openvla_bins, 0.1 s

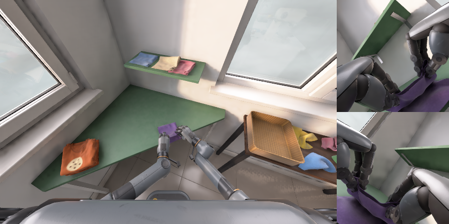R 61 139 779, -55 1 84, -40 -88 -25, 0, tips 16 37 123, 24 49 124, 6 49 125, -13 48 121. L -15 165 757, -1 -18 98, 0 98 18, 0, tips 14 -38 124, 24 -49 125, 6 -51 126, -13 -47 121. Base. Head 0 50. Camera 1521, 0 -64 -77

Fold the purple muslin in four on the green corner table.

129 130 128 129 128 128 0 128 128 128 128 128 128 128 128 128 128 128 128 129 130 128 131 128 128 0 128 128 128 128 128 128 128 128 128 128 128 128 128 128 128 128 128
